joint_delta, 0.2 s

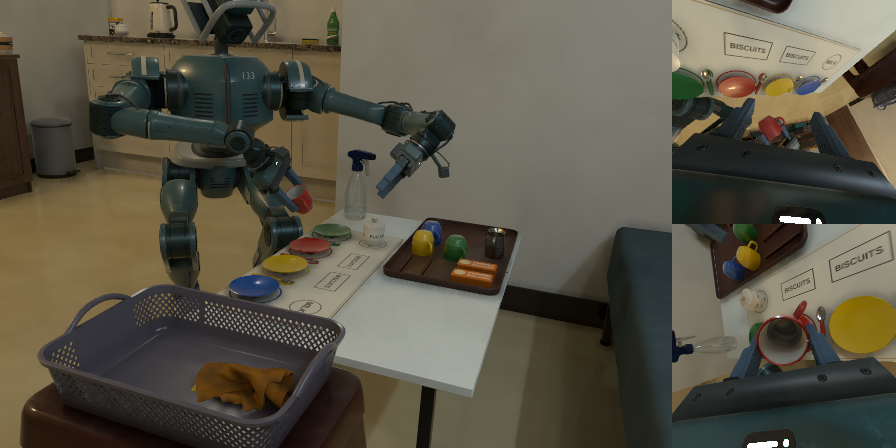R joints 84 16 -95 90 -78 44 21, 440 128 168, -4 67 -74, 71 -50 -50, 59. L joints 65 58 -56 71 116 -87 -115, 523 319 202, 5 -69 -72, 82 -39 43, 78. Torso joints 14. Base. Camera 1752 -201 543, -90 30 -31, 30 95 4

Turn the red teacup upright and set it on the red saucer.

R542417449477452557515492 L521522476510390484458500 B500500500
